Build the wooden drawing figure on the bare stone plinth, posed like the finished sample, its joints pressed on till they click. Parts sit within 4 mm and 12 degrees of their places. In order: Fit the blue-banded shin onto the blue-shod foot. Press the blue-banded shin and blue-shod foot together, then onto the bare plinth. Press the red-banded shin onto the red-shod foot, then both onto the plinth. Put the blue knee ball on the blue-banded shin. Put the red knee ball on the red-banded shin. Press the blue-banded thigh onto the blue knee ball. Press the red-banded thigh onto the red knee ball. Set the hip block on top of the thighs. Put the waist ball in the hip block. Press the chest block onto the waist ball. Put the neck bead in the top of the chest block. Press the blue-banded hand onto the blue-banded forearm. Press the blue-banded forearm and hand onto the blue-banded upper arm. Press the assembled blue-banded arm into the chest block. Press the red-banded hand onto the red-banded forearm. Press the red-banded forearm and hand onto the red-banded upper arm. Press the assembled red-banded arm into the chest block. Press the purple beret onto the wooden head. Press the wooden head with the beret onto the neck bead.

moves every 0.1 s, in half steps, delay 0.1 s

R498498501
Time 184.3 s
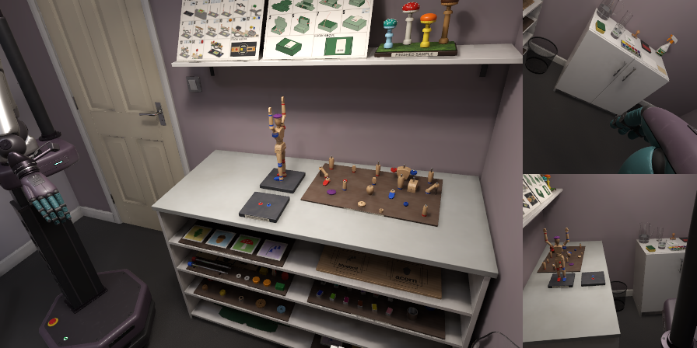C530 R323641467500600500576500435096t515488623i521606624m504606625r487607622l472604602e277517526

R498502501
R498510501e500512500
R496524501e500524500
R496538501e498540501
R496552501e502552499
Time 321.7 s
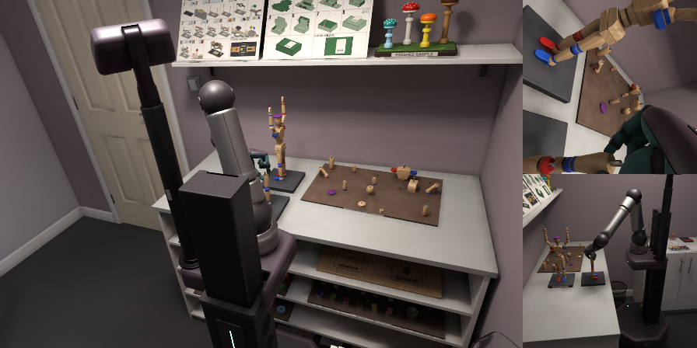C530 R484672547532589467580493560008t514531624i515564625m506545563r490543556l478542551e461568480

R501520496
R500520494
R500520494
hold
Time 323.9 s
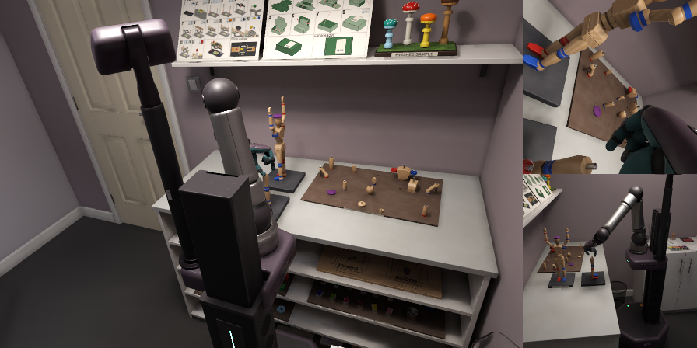C530 R490662547530592474578492562020t515522625i515572625m507544574r490541565l479540559e469563468

R629432535534476515500r500499501l500499501
R635450548531476514500
R636464560527476513500
R635478571522476512500
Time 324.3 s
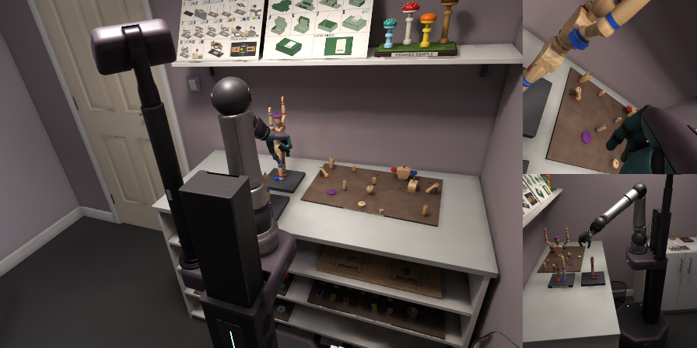C530 R511652555523597494570488570022t515521625i515573625m507544574r490540566l479539560e474562459

R636488579517478509500
R634500586512480507500
R633508590507482504500
R628520594505484503500
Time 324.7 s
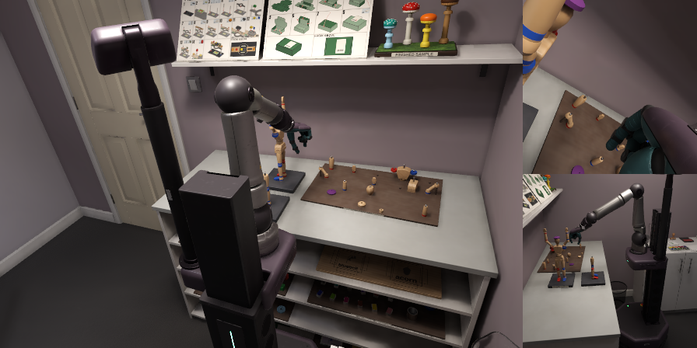C530 R528651566518598503563486576022t515521625i515573625m507544574r490540566l479539560e476563470

R622528598500486500500
R617538601496486499500
R610546605491488496500
R602556608486490494500
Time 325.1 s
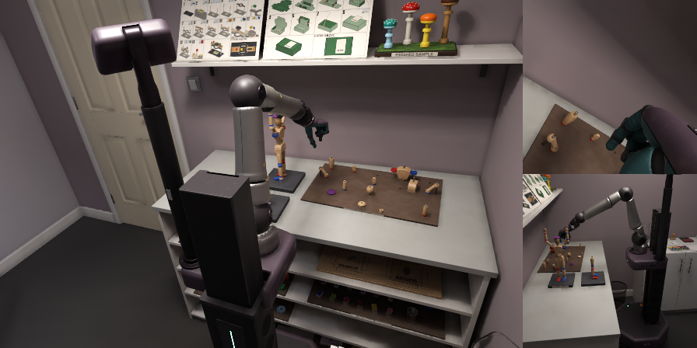C530 R546655581518598503557487581022t515521625i515573625m507544574r490540566l479539560e487570487

R593564610483490491500
R581574614480492487500
R569586613477492484500
R552598612473494481500
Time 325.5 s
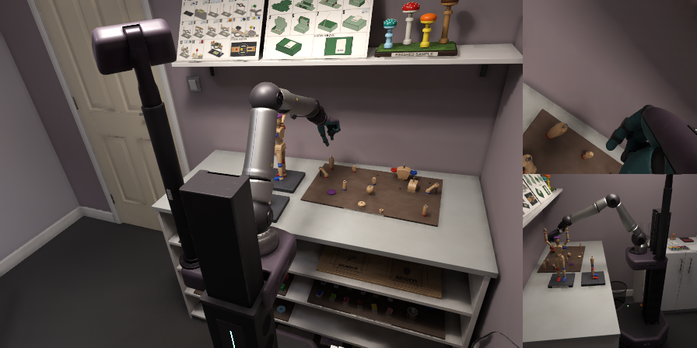C530 R560664598523597495553492584022t515521625i515573625m507544574r490540566l479539560e497584506

R533606605473496481500
R511604588476498482500
R494592566483498486500
R485572542489498491500
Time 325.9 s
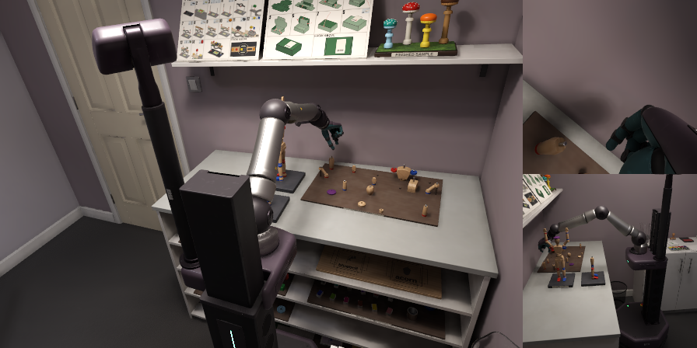C530 R566679613532593483551499586022t515521625i515573625m507544574r490540566l479539560e499604522

R485552525
R487532512
hold
R496506501
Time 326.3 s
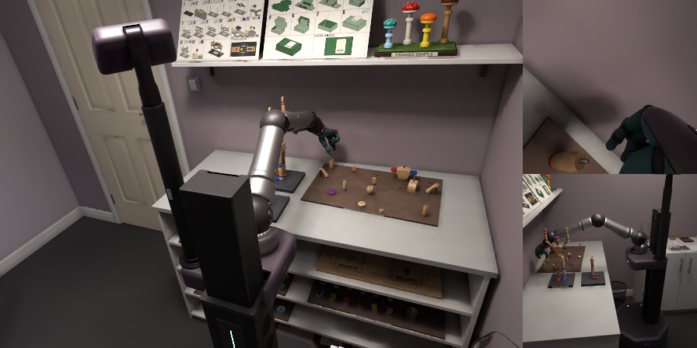C530 R564687617535591480550500587022t515521625i515573625m507544574r490540566l479539560e498610526

hold
hold
hold
R501512498
R501526498
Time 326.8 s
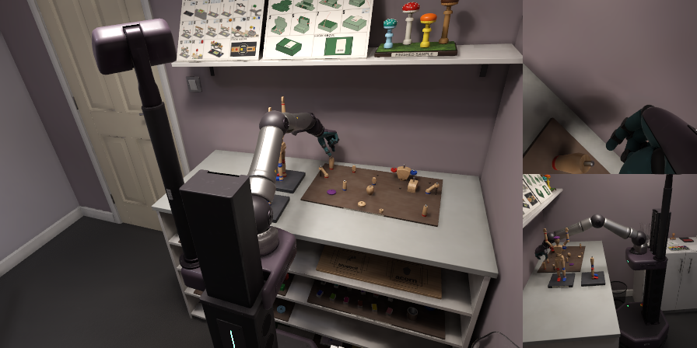C530 R563687618535591480550500587022t515521625i515573625m507544574r490540566l479539560e498610526

R499540498
R499548498
R499544496
R499538496500502500500
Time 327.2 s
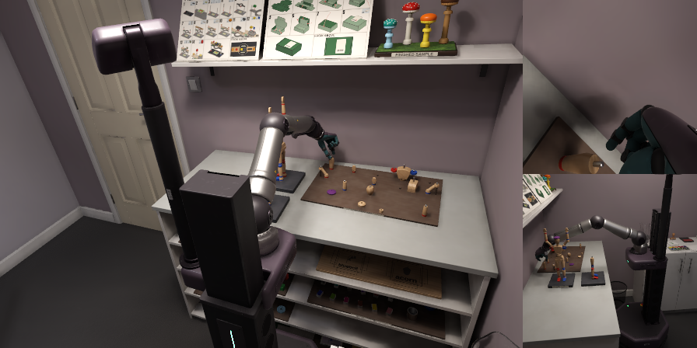C530 R563693618535591480550500587022t515521625i515573625m507544574r490540566l479539560e498613528

hold
hold
hold
Rt500506500i500495500
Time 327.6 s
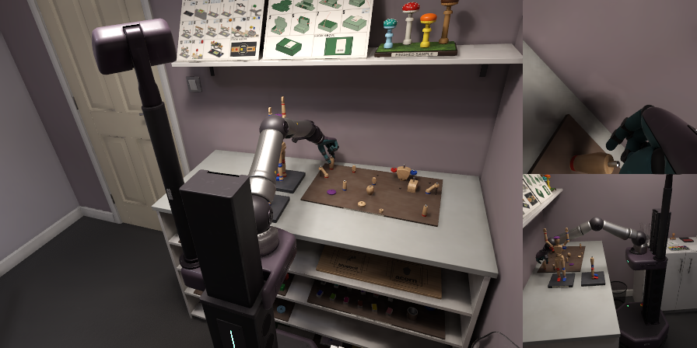C530 R563697618535591479551500586022t515521625i515573625m507544574r490540566l479539560e498615529

hold
Rt500506500i500494500
Rt500506500i500494500
Rt500505500i500494500
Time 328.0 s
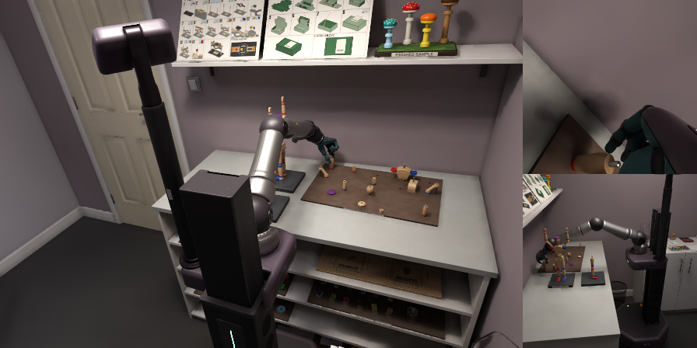C530 R563697618535591479551500586012t515528625i515567626m507544574r490540566l479539560e498615529

Rt500500499i500496500
Rt501506498i501493498m500500499r500500499l500500499
Rt501513496i502488496m500500497r500500497l501500497
Rt502519494i503484494
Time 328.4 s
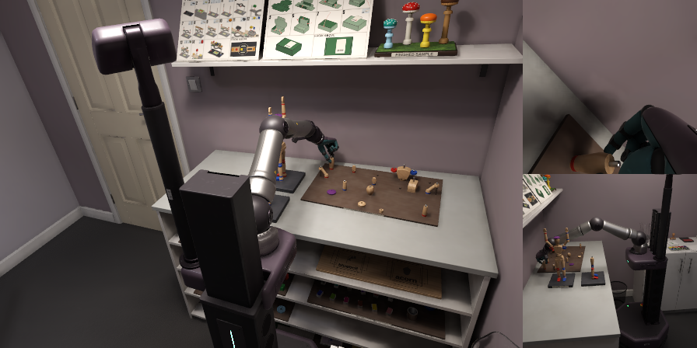C530 R563697618535591479551500586011t515528624i515564626m507544574r490540565l478539559e498615529

Rm500500497r500500497l501501497
Rm500500497r500500497l501500497
Ri502484495m500500497r500500497l500500498
Rm500500497r500500497l500500498
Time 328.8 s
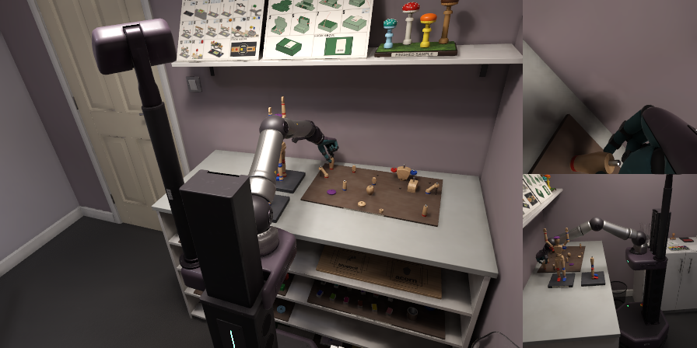C530 R563697618535591479551500586009t515530624i516564625m507544569r491540561l479539555e498615529

hold
Rt502517495m500500497r500501497l500501498
hold
R501488498m500500497l500501498
R501476496m500500497r499501499
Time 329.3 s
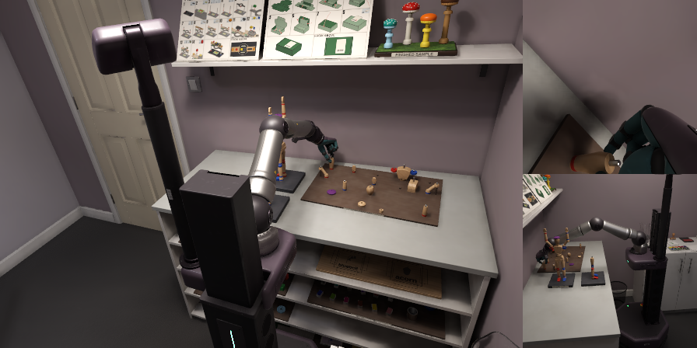C530 R563697618535591479551500586009t515530624i515564625m507544566r491541558l479540553e498615529

R502458491506498505500
R501442481510496512500
R499428469517494522500m500501499r500501499l500501499
R491420455522492531500
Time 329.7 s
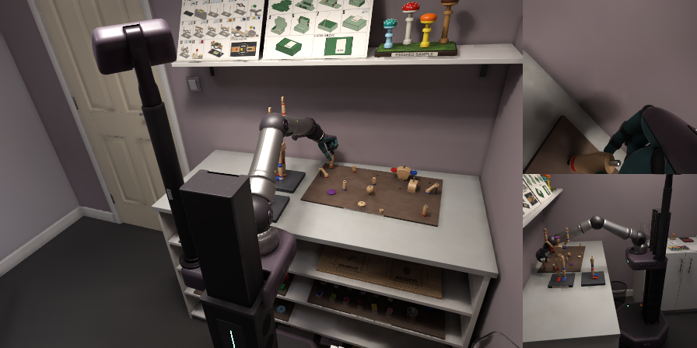C530 R563691617533593482550499587009t515530624i515564625m507544563r490541557l478541552e499608525

R479414444526492538500
R466412433526490540500
R446412424526490540500
R430416418526490538500
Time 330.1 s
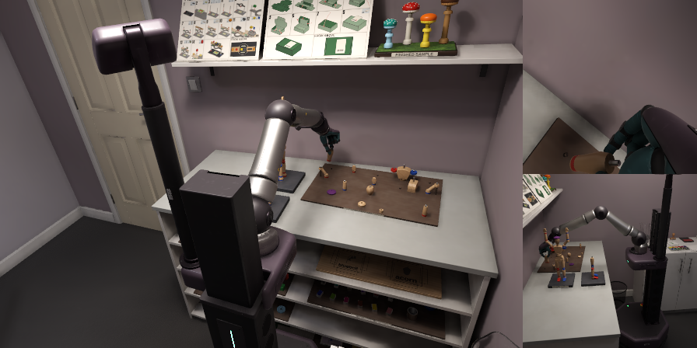C530 R560680609515599495546498589009t515530624i515564625m507545562r490542556l478542551e507592510

R415422415522492533500
R404430414517494528500
R394438416513496521500
R388446416509498516500
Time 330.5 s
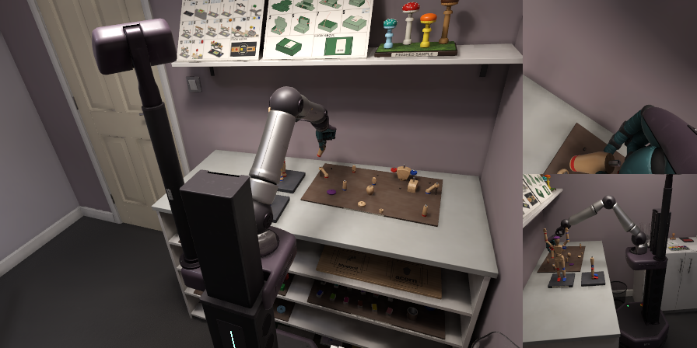C530 R547668597498600506543495590009t515530624i515564625m507545562r490542556l478542551e507578492

R382454418
R378462419501500504500
R375470422498502499500
R373474423494504493500
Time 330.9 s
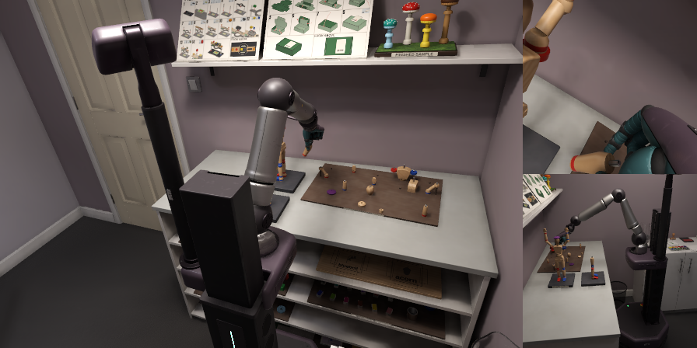C530 R527661583494599509543495590009t515530624i515564625m507545562r490542556l478542551e496568479

R372480425490506488500
R370484426487506485500
R370492426484508480500
R370496426483510476500
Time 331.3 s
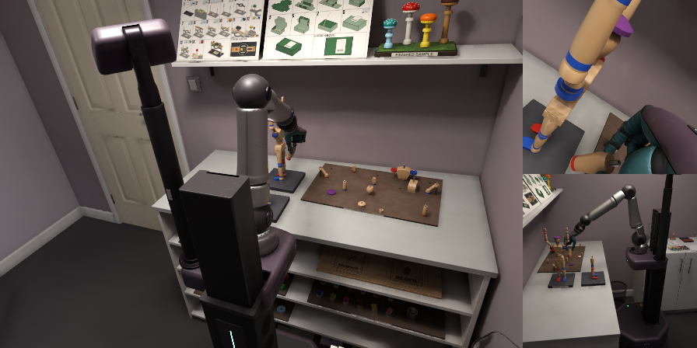C530 R510658573499600505545496589009t515530624i515564625m507545562r490542556l478542551e481563469

R370504428481512470500
R371508429478512467500
R376516434477512463500e482502503
R386524440475512464500e481506528
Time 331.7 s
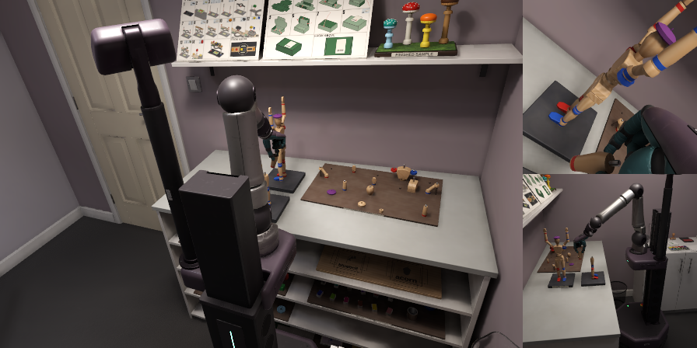C530 R491659561514599494550498587009t515530624i515564625m507545562r490542556l478542551e475562463

R406532448475510466500
R427534457479508473500
R451534468486506479500
R473530479490504486500
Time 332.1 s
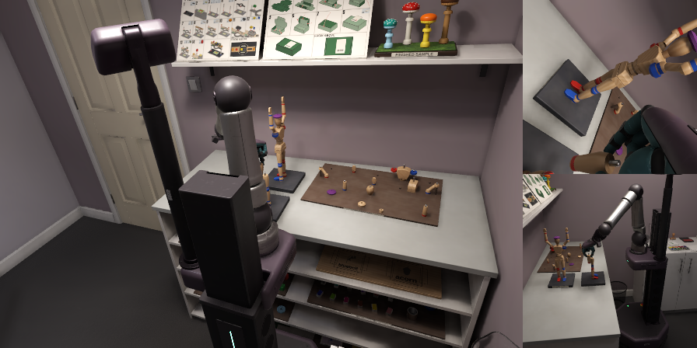C530 R478664553530593481554499584009t515530624i515564625m507545562r490542556l478542551e472563470

R488522487
hold
R499504496
hold
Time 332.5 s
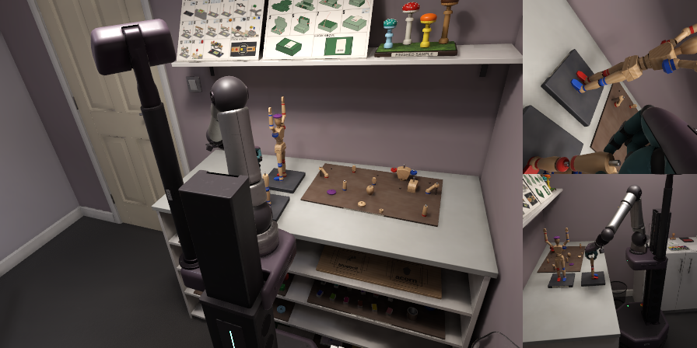C530 R475667551535591478555499584009t515530624i515564625m507545562r490542556l478542551e471564473

hold
R499506496502500499500
R498514494
R500518494504500499500
R505516494
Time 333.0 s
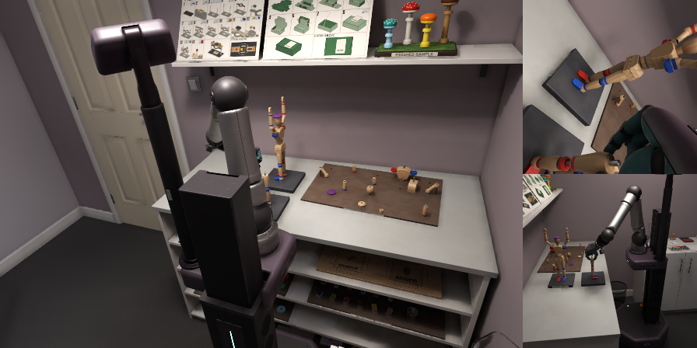C530 R475668551535591478555499584009t515530624i515564625m507545562r490542556l478542551e470565473

R505512496
R503508497
R501506498
hold
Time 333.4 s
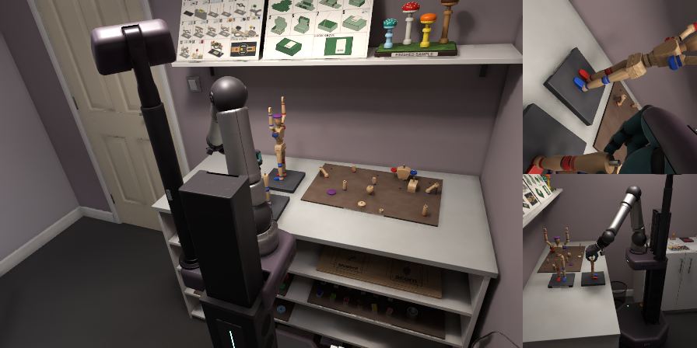C530 R475671550535591479555498584009t515530624i515564625m507545562r490542556l478542551e470565474

hold
hold
hold
Rt504527490i504474489m500500501r500501500l500500501
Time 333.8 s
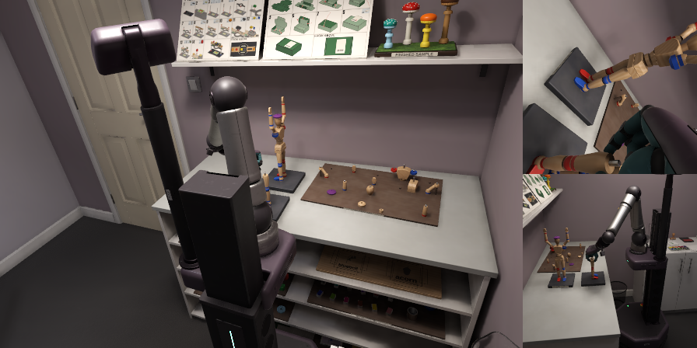C530 R475671550535591479555498584009t515530624i515564625m507545562r490542556l478542551e470565474

R500500500t506539482i507463481
R499502498499500498500t506538481i502462479
R499508496t511537482i496464479l501500500
R501510496t515537481
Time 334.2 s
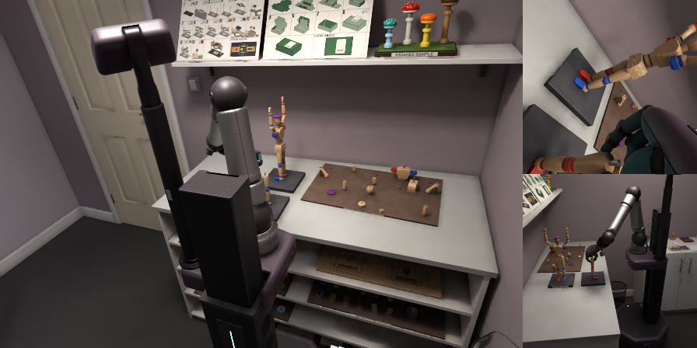C530 R475671551536591480555497584007t510532624i516562625m507545563r490543556l478542551e470565475

R501514496498500501500i506464480
R501518496
R501520496
R500522494
R502522493t508538481m500500499
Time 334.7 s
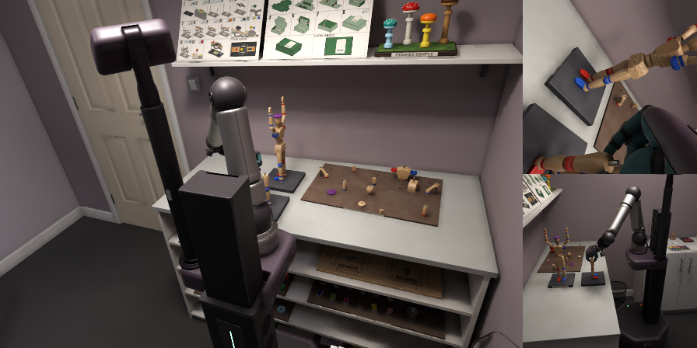C530 R475671551536591479555497584007t512532624i515563625m507545563r490543556l478542551e469565476

R502522493
R503522495
hold
hold
R503514495
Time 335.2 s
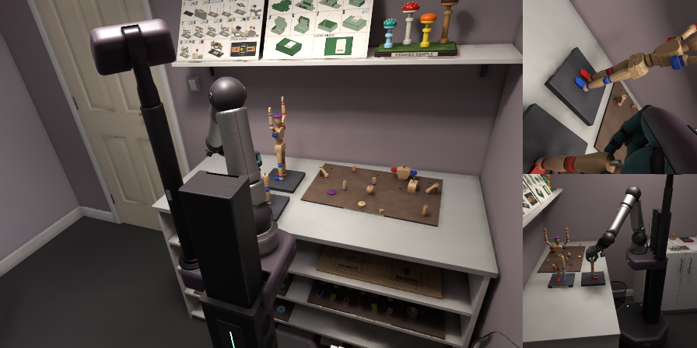C530 R475672551536591480555497583006t510533623i515564625m507545562r490543556l478542551e469565476

R503508495t507529488i505471487
R503502497t502510497i501489497
R503500497t500499500i500501500
R504500499t499497500i499503500
R503498497t500496500i500505500
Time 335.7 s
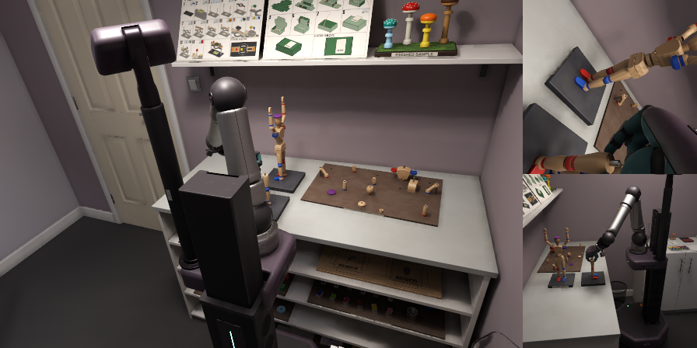C530 R475672550536591479555498583010t510530624i515566625m507545562r490543556l478542551e469565475

Rt503490500i500508500m500499505r500499502l500499501
Rt504491500m500498507r500498506l501498505
Rt504495501i500501501m499499508r500499504l500499504
Rm499500506r500499503l500499503
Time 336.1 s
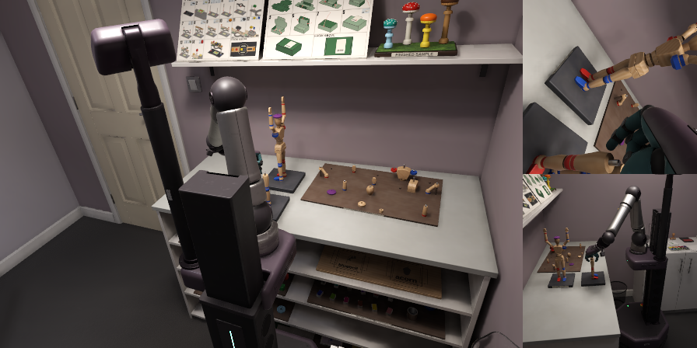C530 R475671550536591479555498584022t513521624i515573625m507543569r490541561l479540555e470565475

R505488496t501501501i500498500m500500505r500500502l500500502
R511478495501502502500t501501500m500500502
R525462493503506503500m500500502r500500502l500500502
R545450491504512507500r500500502l500500502
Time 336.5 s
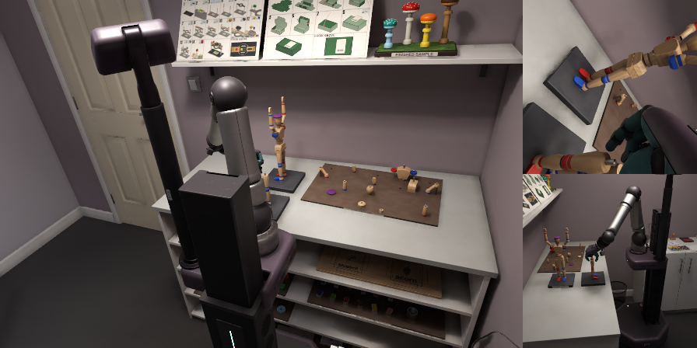C530 R477668550534591479556498583020t515522624i515571625m506543573r490541563l478540558e471564473

R576444488509522510500
R606442486513530515500t500495500i500504500r500500502
R630452487515536516500
R644462487518540518500l501499501
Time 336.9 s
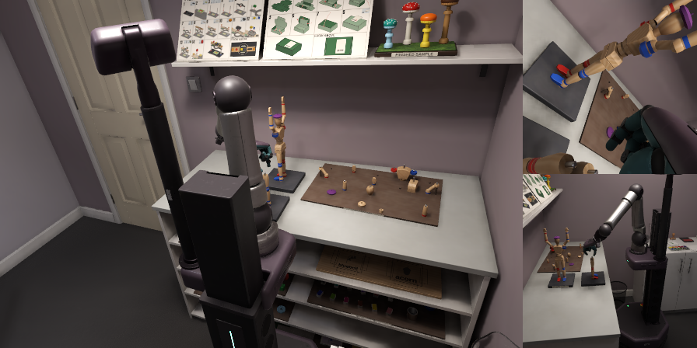C530 R489661549526594479566498575025t515519624i515574625m506543574r490541565l478540559e474562464

R652476491520542519500r500499501
R652486493522544519500
R655494494524542518500
R655500496523542516500
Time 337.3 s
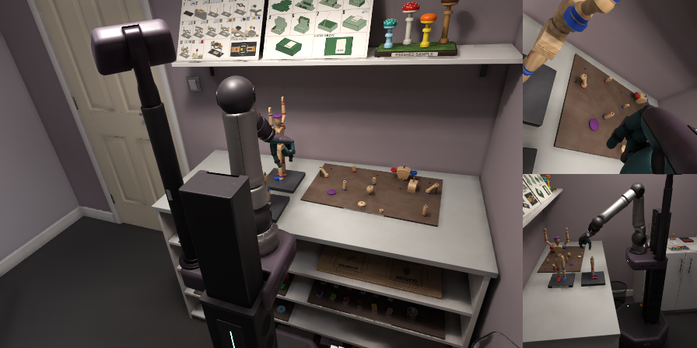C530 R514658549510599486583499556026t515518624i515575625m506543574r490540566l479539560e477562462

R655508496525542514500
R654512499527542513500
R652516499528542511500
R652518499528542509500
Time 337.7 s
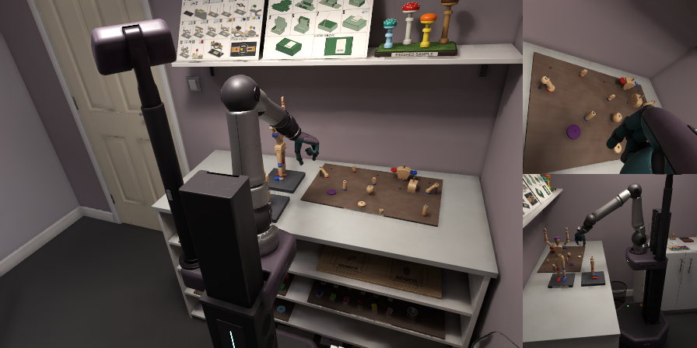C530 R534660550502600496592500539027t515518624i515575625m506543574r490540566l479539560e480563468

R652522499527542507500
R650524500529540506500
R651528502528540504500
R648530500530540504500
